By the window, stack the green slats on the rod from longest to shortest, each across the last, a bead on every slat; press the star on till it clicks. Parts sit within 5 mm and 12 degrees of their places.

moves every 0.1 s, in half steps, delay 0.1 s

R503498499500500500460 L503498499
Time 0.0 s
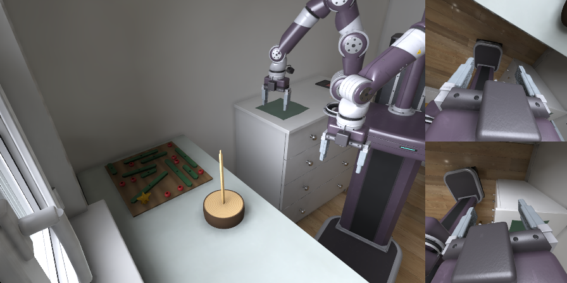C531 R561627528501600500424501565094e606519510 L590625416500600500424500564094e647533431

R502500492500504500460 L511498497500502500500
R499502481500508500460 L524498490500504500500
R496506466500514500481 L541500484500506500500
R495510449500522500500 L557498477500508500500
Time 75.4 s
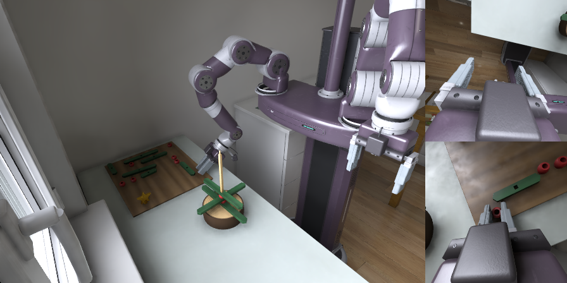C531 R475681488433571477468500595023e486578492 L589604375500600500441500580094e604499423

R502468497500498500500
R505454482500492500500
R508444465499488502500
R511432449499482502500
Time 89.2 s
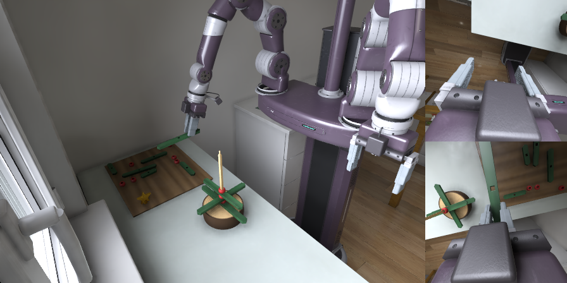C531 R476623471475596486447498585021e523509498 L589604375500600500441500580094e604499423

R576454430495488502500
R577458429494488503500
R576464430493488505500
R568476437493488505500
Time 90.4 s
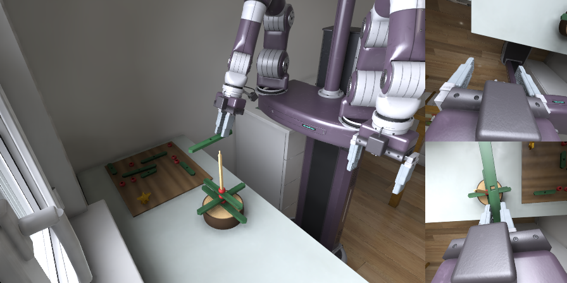C531 R501612447471593476435500576021e542506499 L589604375500600500441500580094e604499423

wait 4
R498500503
hold
R499500502
hold
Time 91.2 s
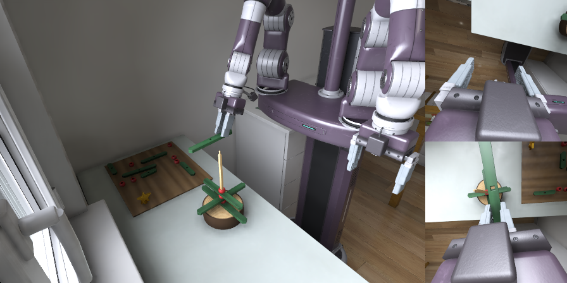C531 R501613447471593476435500576021e542506498 L589604375500600500441500580094e604499423

hold
R507498492
R515498481
R521500471e503502483
R526502466e499500477
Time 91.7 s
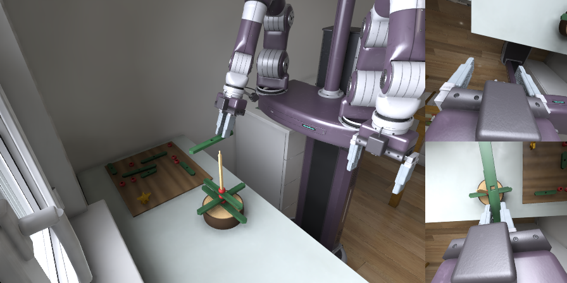C531 R503613444471593476435500576021e543507497 L589604375500600500441500580094e604499423

R522502469e499500477
R517504478e499502481 Le502506504
R511506488
R507508495
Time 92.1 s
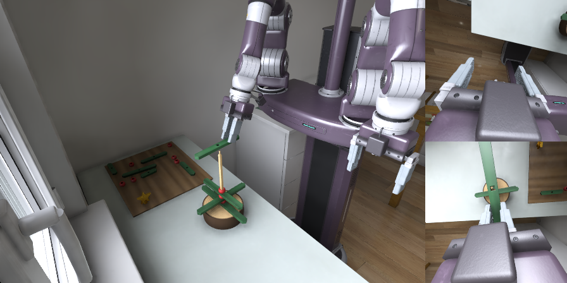C531 R507614438471593476435500576021e543507492 L589604375500600500441500580094e604499423

R503512499
R501516503
hold
hold
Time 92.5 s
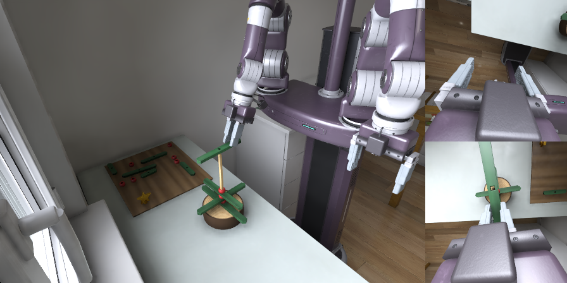C531 R508617437471593476435500576021e542509491 L589604375500600500441500580094e604499423

hold
R499500502
hold
R501504503
R501510503
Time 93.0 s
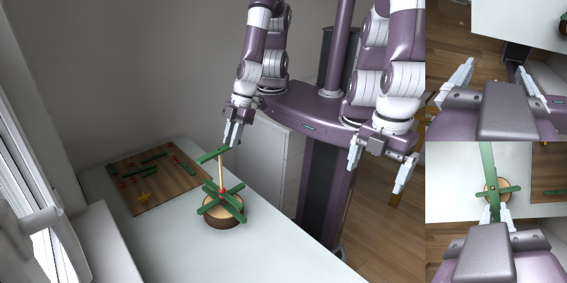C531 R508617437471593476435500576021e542509491 L589604375500600500441500580094e604499423

R500518500
R500526500
R501538503
R501552503
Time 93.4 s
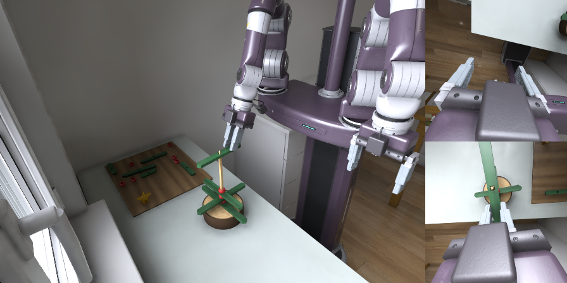C531 R508622437471593476435500576021e541514489 L589604375500600500441500580094e604499423

R501570503
R499586502
R500594500
R502590501
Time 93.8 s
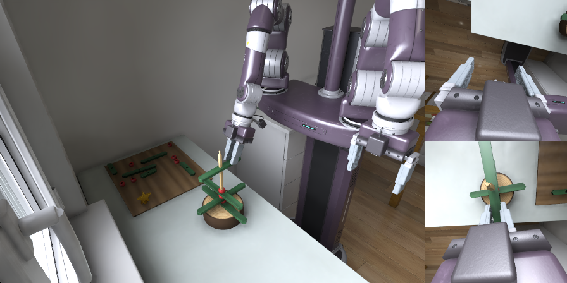C531 R508639437471593476435499576021e540529485 L589604375500600500441500580094e604499423

R501572503e493562489
R499550502e493542489 Le500500500
R502528501
R502512501498500499512
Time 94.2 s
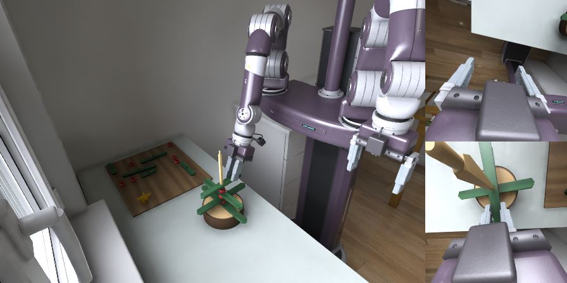C531 R508653437471593476435500576021e539540483 L589604375500600500441500580094e604499423

R501504503
R499502502500500500500
hold
hold
